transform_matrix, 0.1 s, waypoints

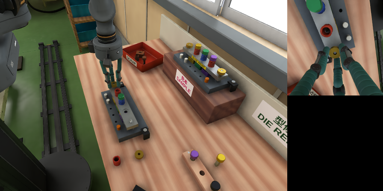R 450 8 83, 0 0 -100, -91 -41 0, 27. Base. Camera 336 -571 580, 28 65 -70, 92 -39 1
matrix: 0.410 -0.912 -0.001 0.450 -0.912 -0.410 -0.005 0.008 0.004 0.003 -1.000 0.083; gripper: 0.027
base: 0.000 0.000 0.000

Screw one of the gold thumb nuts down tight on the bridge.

matrix: -0.262 -0.965 -0.005 0.451 -0.965 0.262 -0.002 0.009 0.003 0.004 -1.000 0.083; gripper: 0.022
